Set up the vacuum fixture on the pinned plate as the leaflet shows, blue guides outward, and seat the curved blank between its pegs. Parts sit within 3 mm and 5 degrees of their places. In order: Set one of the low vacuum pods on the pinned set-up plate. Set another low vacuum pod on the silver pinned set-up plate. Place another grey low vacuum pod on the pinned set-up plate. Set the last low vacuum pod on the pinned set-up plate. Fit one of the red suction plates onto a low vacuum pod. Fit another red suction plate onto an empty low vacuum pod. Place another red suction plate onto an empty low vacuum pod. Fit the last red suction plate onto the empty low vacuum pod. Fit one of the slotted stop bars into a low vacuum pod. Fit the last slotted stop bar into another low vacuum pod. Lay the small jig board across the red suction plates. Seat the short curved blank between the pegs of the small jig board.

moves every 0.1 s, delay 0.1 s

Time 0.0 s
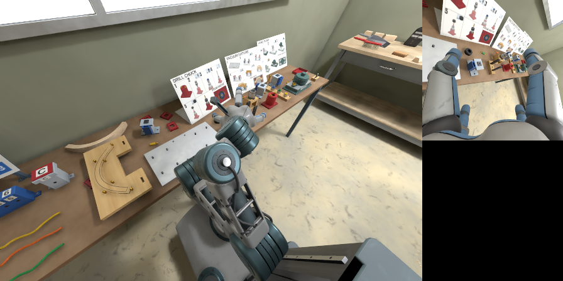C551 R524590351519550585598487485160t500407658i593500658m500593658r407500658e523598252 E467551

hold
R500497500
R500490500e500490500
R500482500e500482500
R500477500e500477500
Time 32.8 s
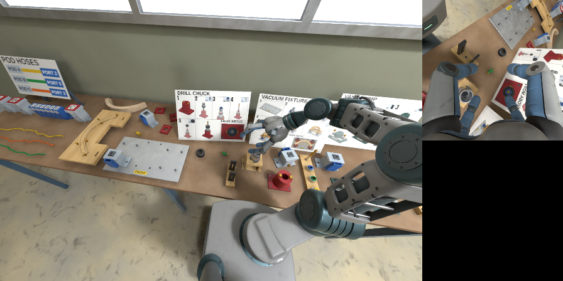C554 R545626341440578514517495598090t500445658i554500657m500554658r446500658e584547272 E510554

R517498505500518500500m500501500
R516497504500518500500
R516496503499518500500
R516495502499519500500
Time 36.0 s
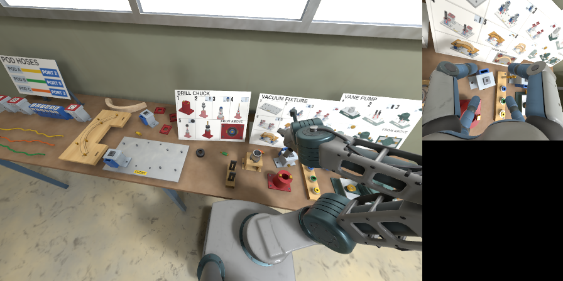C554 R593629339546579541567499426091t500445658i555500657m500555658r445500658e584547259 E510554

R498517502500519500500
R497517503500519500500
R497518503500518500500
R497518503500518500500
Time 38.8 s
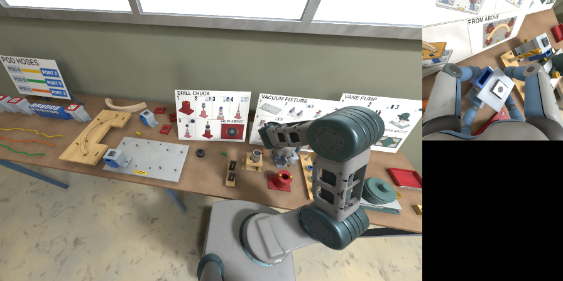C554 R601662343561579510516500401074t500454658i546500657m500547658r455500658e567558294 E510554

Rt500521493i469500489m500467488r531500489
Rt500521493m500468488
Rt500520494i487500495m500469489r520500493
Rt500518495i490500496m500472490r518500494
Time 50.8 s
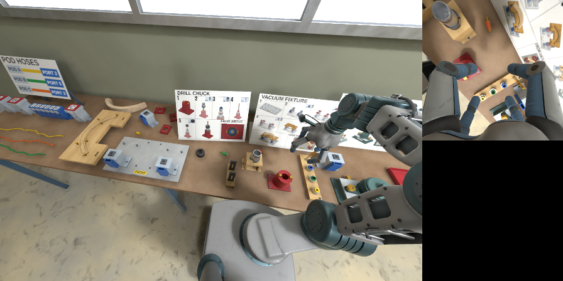C554 R609631331499600507600501498090t500446657i554500657m500554658r446500657e586547263 E510554

R556503505496513500500
R556504505497509500500
R556506505497506499500e528512525
R555508506
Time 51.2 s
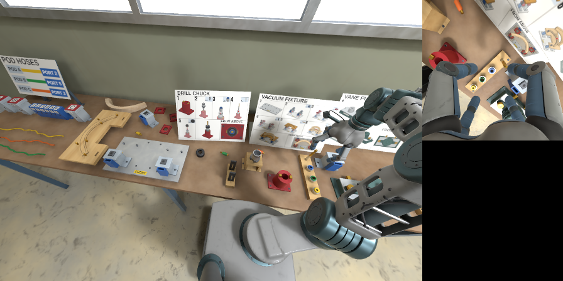C554 R633633332499600501598501481090t500446657i554500657m500554658r446500657e597551275 E510554

R553512505
R550518505
R540523505
R525524504501500499500
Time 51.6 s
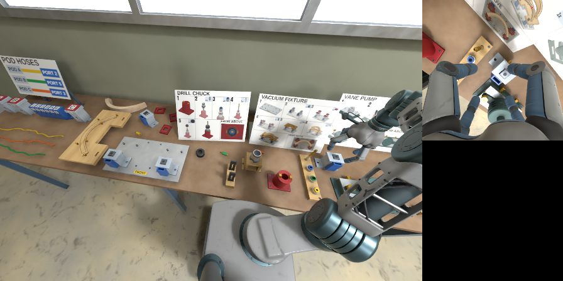C554 R655639333499600499598501480090t500446657i554500657m500554658r446500657e609558283 E510554

R511519503
hold
R499502501
hold
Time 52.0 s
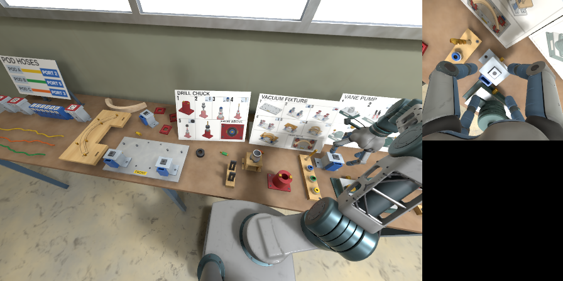C554 R660645334500600500598500480090t500446657i554500657m500554658r446500657e612560285 E510554

hold
R500511501
R500523501
R500531501
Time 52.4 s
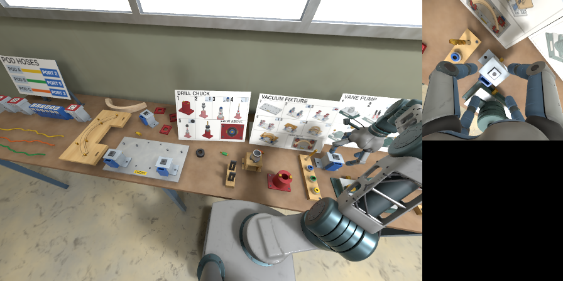C554 R660649334500600500598500480090t500446657i554500657m500554658r446500657e613561286 E510554

R500532500
R500527500
R500519500
R500509500
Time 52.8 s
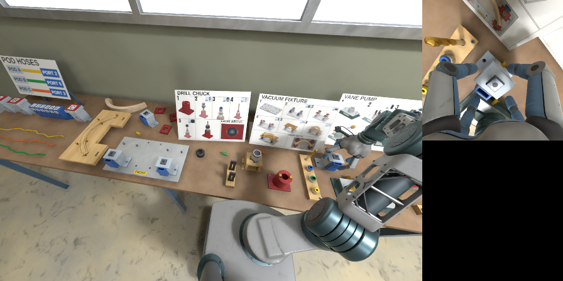C554 R660661335500600500598500480090t500446657i554500657m500554658r446500657e615564288 E510554

hold
hold
Rt500506500i494500500m500494500r506500500
R499500500t500512500i488500500m500488500r512500500
Ri488500500m500488500r512500500
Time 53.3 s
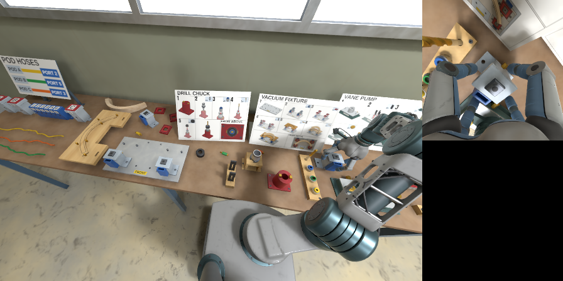C554 R660662334500600500598500480085t500448657i552500657m500552658r448500657e615564288 E510554

R500500500t500501500i497500500m500497499r503500500
Rt500506498i488500497m500488497r513500497
Rt500515495i476500492m500477492r525500492
Rt500521494i468500488m500469489r533500488
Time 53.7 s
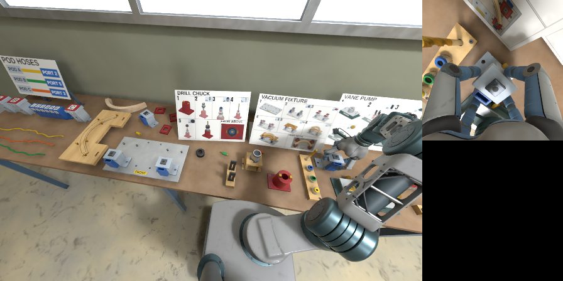C554 R660662334500600500598500480068t500455656i545500657m500543657r454500657e615564288 E510554

Rm500472490
Rt500518495i470500489
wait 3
R500491500
R500484500
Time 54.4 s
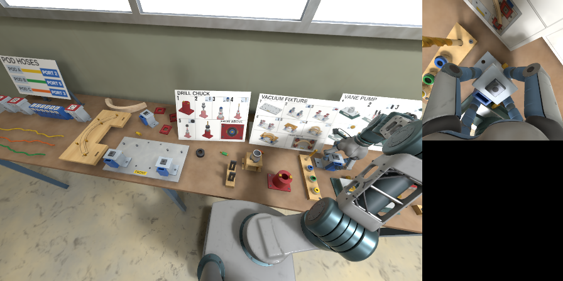C554 R660662334500600500598500480066t500457656i544500657m500542656r455500657e615564288 E510554

R500479500e496496493
R500479500
R500486500
hold
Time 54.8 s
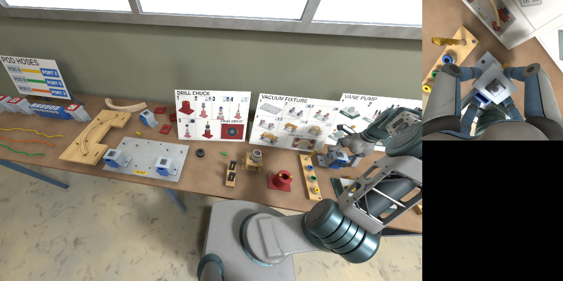C554 R660655334500600500598500480066t500457656i544500657m500542656r455500657e614562286 E510554

R499497500
hold
R500495499
R499487500
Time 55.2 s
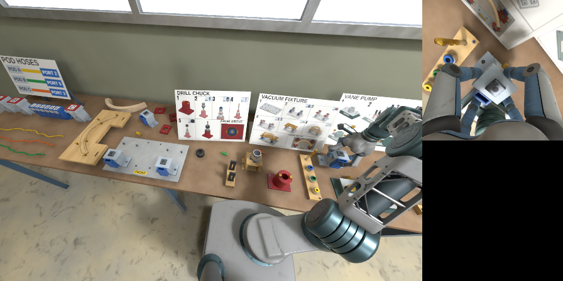C554 R660654334500600500598500480066t500457656i544500657m500542656r455500657e613562286 E510554

R499474500
R500460500
R500451500
R500448500
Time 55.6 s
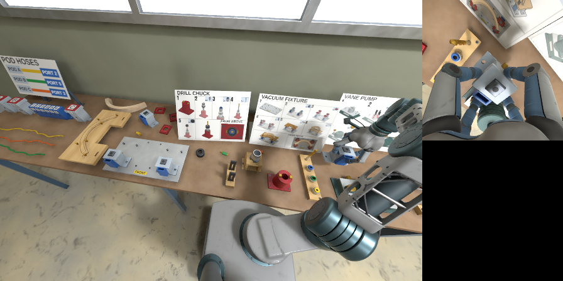C554 R660640334500600500598500480066t500457656i544500657m500542656r455500657e610559284 E510554

R499450500
R500459500
R500471500
R500484500
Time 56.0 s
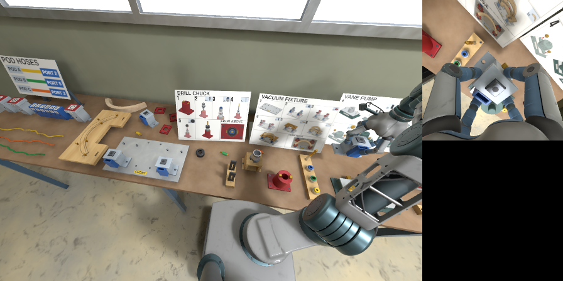C554 R660623334500600500598500480066t500457656i544500657m500542656r455500657e608557284 E510554

hold
hold
hold
hold
B495500505
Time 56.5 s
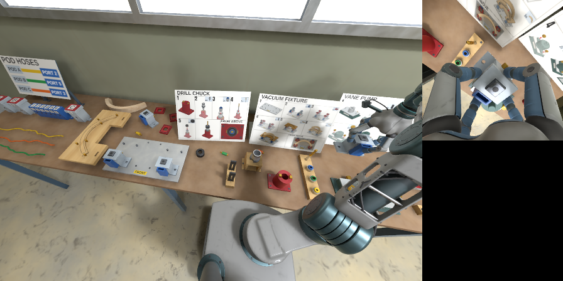C554 R660622334500600500598500480066t500457656i544500657m500542656r455500657e608557284 E510554

B487500515
B477499527
R498497499 B468499537
B460498545
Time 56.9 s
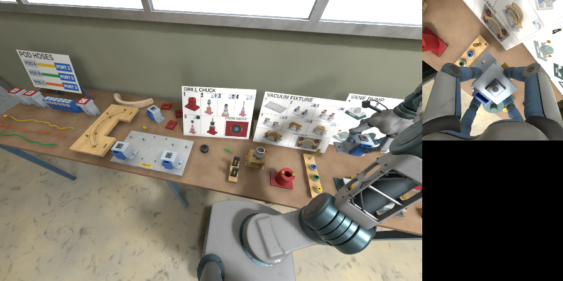C554 R660622335500600500598500480066t500457656i544500657m500542656r455500657e608557284 E510554

R499497499 B453498553
B447497560
R499497499 B441496566
B437496571
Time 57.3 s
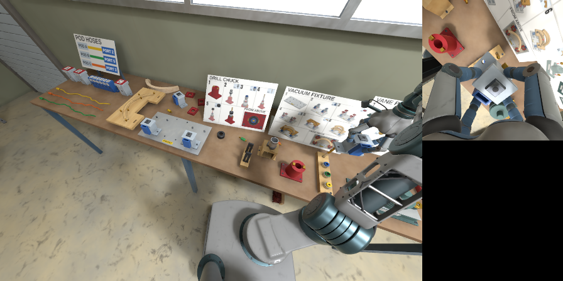C554 R660622335500600500598500480066t500457656i544500657m500542656r455500657e608557284 E510554

R499497499 B434496572
B433495574
B433495576
R499498500500499500500 B434495574
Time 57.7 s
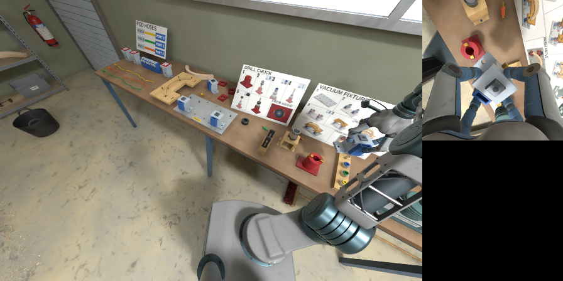C554 R660622335500600500598500480066t500457656i544500657m500542656r455500657e608557284 E510554

B436495570
B439496566
B445496559
B451497553
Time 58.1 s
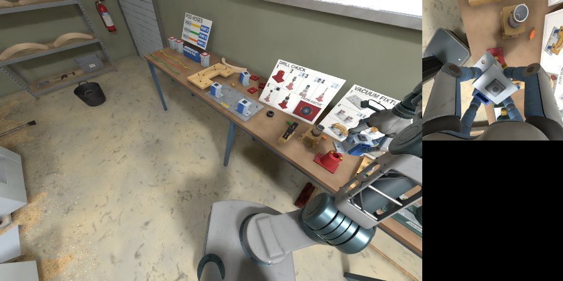C554 R660622335500600500598500480066t500457656i543500657m500542656r455500657e608557284 E510554

B458498546
B466498537
R501497499 B474499529
B483499518
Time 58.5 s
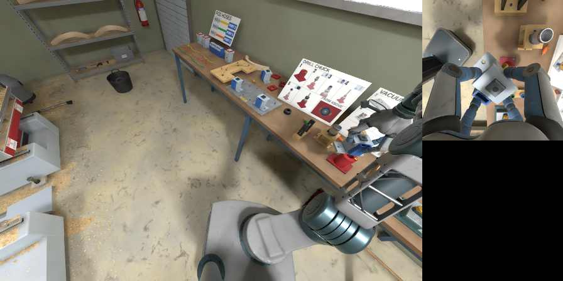C554 R660622335500600500598500481066t500457656i543500657m500542656r455500657e608557284 E510554

R501498499500501500500 B493499508
B502499506
B510499511
B518500521
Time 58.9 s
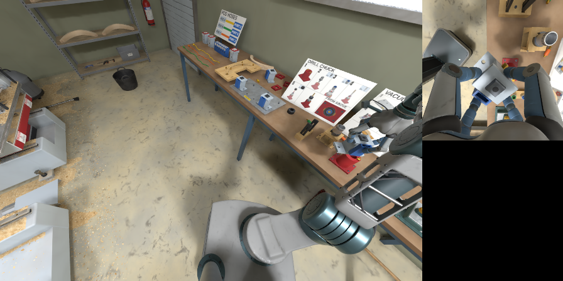C554 R660622334500600500598500480066t500457656i543500657m500542656r455500657e608557284 E510554

B526500532
B534501540
R499498502 B541501546
B547502552
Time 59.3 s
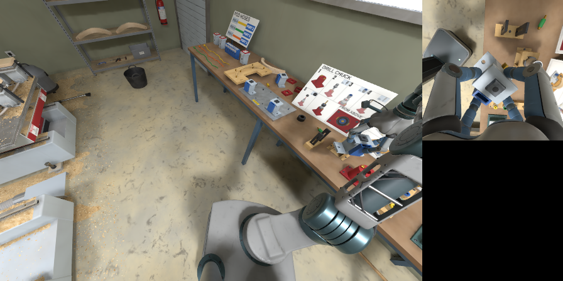C554 R660622335500600500598500480066t500457656i543500657m500542656r455500657e608557284 E510554

R499497501m500472489 B553503557
B558504562
B562504565
B565505567
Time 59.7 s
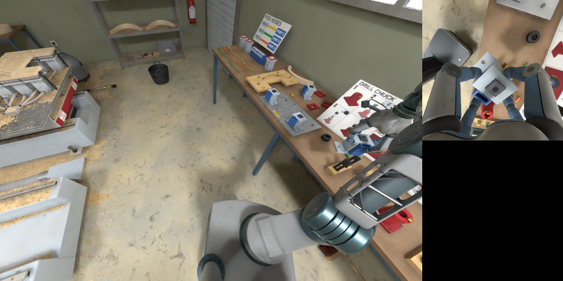C554 R660622335500600500598500480066t500457656i543500657m500541656r455500657e608557284 E510554

R499498500 B568505568
B569505568
B570506568
B569506568
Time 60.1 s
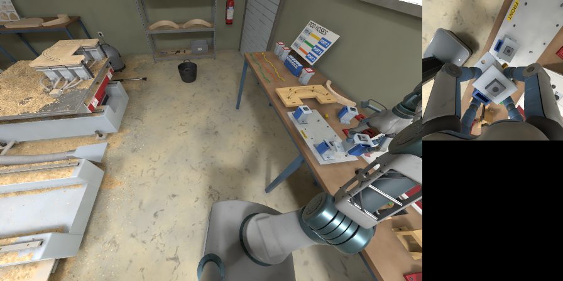C554 R660623335500600500598500480066t500457656i543500657m500541656r455500657e608557284 E510554

B568505564
B565505559
B562505558
B558504554
